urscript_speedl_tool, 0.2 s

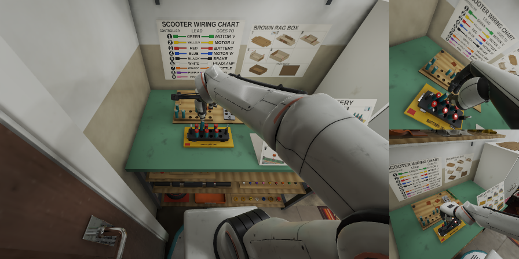R 35 484 517, 2 100 5, 0 -5 100, 8, tips 21 52 177, 33 77 177, 9 84 179, -14 57 94, -30 55 84. Base. Camera 635, 0 75 66, 100 0 0

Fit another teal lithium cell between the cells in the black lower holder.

speedl(in_tool([-0.001, 0.002, 0.003, 0.02, 0.02, 0.00]), a=5)
rq_move(227)
set_thumb([-0.001, -0.026, 0.000])
set_index([0.002, 0.029, 0.003])
set_middle([-0.001, 0.025, 0.002])
set_ring([0.000, 0.000, 0.000])
set_little([0.000, 0.000, 0.000])
set_base([0.000, 0.000, 0.00])
